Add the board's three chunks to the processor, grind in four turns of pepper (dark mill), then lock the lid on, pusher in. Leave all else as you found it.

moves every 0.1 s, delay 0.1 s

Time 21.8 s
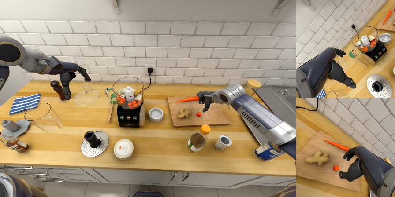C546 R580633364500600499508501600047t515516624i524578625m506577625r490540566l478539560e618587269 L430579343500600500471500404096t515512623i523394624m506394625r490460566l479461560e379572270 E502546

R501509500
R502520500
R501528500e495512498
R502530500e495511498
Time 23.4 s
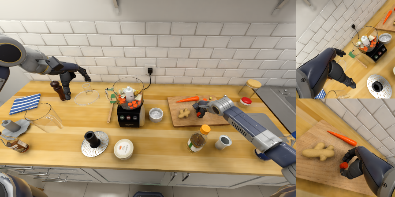C546 R583657362500600500508500600025t515527624i524567625m506566626r490540566l478539560e616600265 L432583341500600500471500404096t515512623i523394624m506394625r490460566l479461560e381576267 E502546

Rt500503500i500495500m500496500
Rt500502499i500499500m500498499
Rt501508498i499497499m500497498r500500498l501500498
Rt501512496i499496498m499495497r500500497
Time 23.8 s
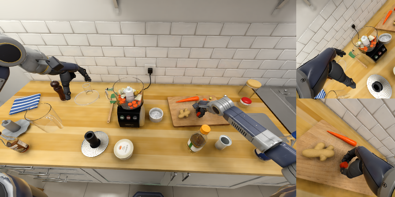C546 R583656362500600500508500600018t515529624i524562626m507562626r490540566l478539560e616600265 L432583341500600500471500404096t515512623i523394624m506394625r490460566l479461560e381576267 E502546

Rr500500497l501501497
R500498498t501512497i499494499m500493498r500500497
R500492499t500511497m500493498r500500497l501500498
R500485499i499494498r500500497l500500498
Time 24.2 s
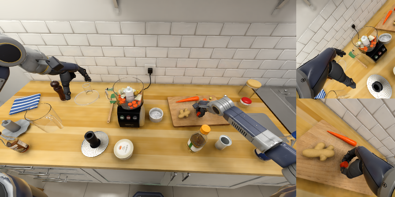C546 R583655362500600500508500600016t515531624i523562626m506562625r490540562l479540556e616600265 L432583341500600500471500404096t515512623i523394624m506394625r490460566l479461560e381576267 E502546

R500479499r500500497l500500498
R500476499e506487503
R500478499t500508498i500496499m500495498r500501497l500501498e505487504
R501484499l500501498
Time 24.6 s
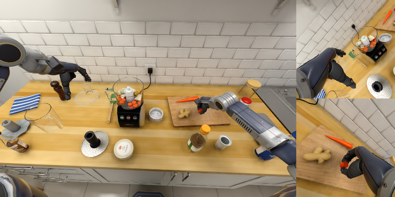C546 R583647362500600500508500600016t515531624i523562625m506562625r490540559l479540554e618596265 L432583341500600500471500404096t515512623i523394624m506394625r490460566l479461560e381576267 E502546

R500491499l500501498
Rt500509498r499501499
hold
hold
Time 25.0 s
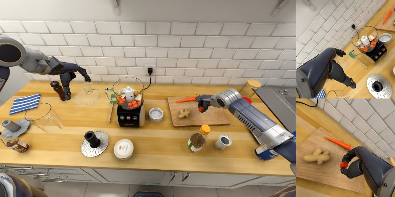C546 R583644362500600500508500600016t515530624i524561625m506562625r490542557l478541552e619594266 L432583341500600500471500404096t515512623i523394624m506394625r490460566l479461560e381576267 E502546

R491494499500498500500r500501499l500501499
R479486499500495500500
R466478499501492500500
R457473499501490500500e496487520
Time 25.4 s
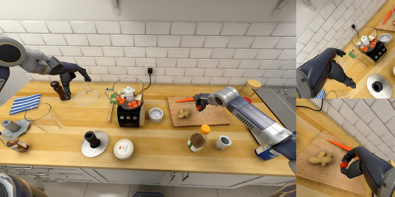C546 R577640362500600500503500600016t515530624i524561625m506562625r490542556l478542551e618593268 L432583341500600500471500404096t515512623i523394624m506394625r490460566l479461560e381576267 E502546

R452470499500489500500e493482527
R449468499499488500500e489482530
R448467499500487500500e485483531
R448467499500487500500e483482531
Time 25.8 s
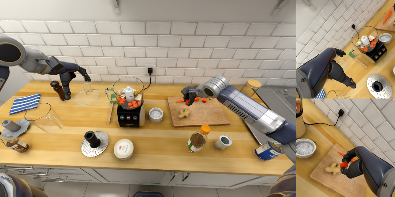C546 R556627362500600500486500599016t515530624i524561625m506562625r490542556l478542551e615587278 L432583341500600500471500404096t515512623i523394624m506394625r490460566l479461560e381576267 E502546

R448467499500488500500e481480531
R448467499500488501500
R448467499500488501500
R449468499500488500500
